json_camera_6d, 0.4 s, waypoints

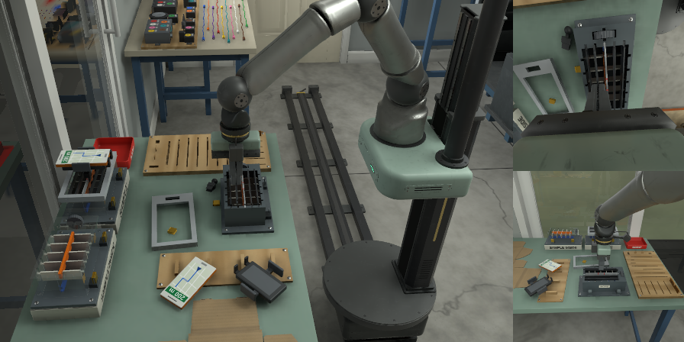R -49 19 1229, -1 83 56, 100 -3 7, 2. Base. Camera 1674, 1 -81 -58
{"arm": {"position": [-0.049, 0.019, 1.229], "rotation": [-0.073, -0.555, 0.829, 0.997, -0.033, 0.066], "gripper": 0.002}, "base": [0.000, 0.000, 0.000]}

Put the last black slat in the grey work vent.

{"arm": {"position": [-0.048, 0.021, 1.233], "rotation": [-0.073, -0.552, 0.831, 0.997, -0.033, 0.065], "gripper": 0.000}, "base": [0.000, 0.000, 0.000]}
